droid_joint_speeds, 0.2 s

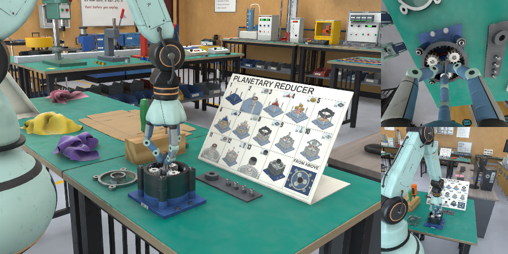R joints 19 26 128 4 22 20, 355 -125 113, -1 1 -100, 73 -69 -1, 8, tips 0 -13 146, 11 6 146, -10 6 146. Torso joints 319. Base. Camera -205 -858 452, 63 73 -27, 75 -66 0

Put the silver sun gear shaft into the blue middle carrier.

[0.00, 0.03, 0.00, 0.00, -0.02, 0.00, 0.93, 0.000, 0.000, 0.000, 0.000, 0.000, 0.000, 0.000, 0.000, 0.000, 0.000, 0.000, 0.000, 0.00]
